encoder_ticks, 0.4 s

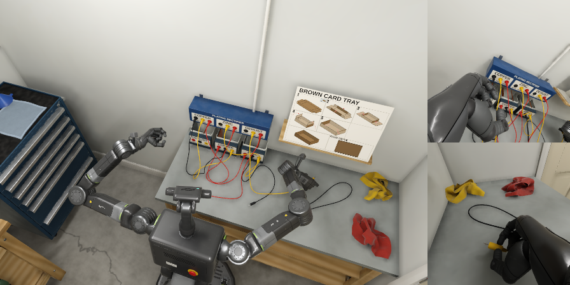R joints 111 43 -124 73 -121 88 -13, 631 -492 47, 53 -30 -79, -50 -87 0, 1, tips 18 35 106, 19 57 108, 7 44 64, -10 41 57, -21 41 51. L joints 146 89 -96 123 103 -54 87, 426 259 372, 30 -85 -42, -94 -34 0, 10, tips 17 -29 106, 18 -65 108, 6 -43 74, -10 -40 66, -21 -39 59. Torso joints 196. Base. Camera -367 -270 1602, 56 20 -81, 33 -95 -1
3312,2537,638,2876,666,3045,1901,1,18,35,106,19,57,108,7,44,64,-10,41,57,-21,41,51,3709,3058,960,3448,3223,1429,3033,10,17,-29,106,18,-65,108,6,-43,74,-10,-40,66,-21,-39,59,196,0,0,2048

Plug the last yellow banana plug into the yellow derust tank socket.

3409,2684,621,3140,633,3149,1960,0,19,46,100,21,46,101,7,44,63,-11,42,56,-21,42,51,3707,3057,958,3448,3221,1431,3032,10,18,-29,106,17,-65,108,6,-43,75,-10,-40,66,-21,-39,60,197,0,0,2048
